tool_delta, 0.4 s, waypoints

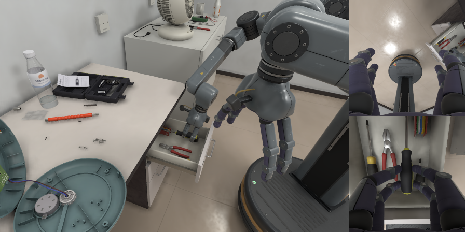R 112 715 738, -19 98 8, 34 -1 94, 21, tips 22 -20 174, 22 21 175, -22 21 175, -22 -22 175. L 190 342 331, 0 100 0, -43 0 90, 151, tips 22 88 176, 22 -88 176, -22 -88 176, -22 88 176. Camera 798, 3 63 78, 100 -5 0

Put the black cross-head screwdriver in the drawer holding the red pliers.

R523499542500515500485t500529485i500457475m500457475r500543476 L500500500
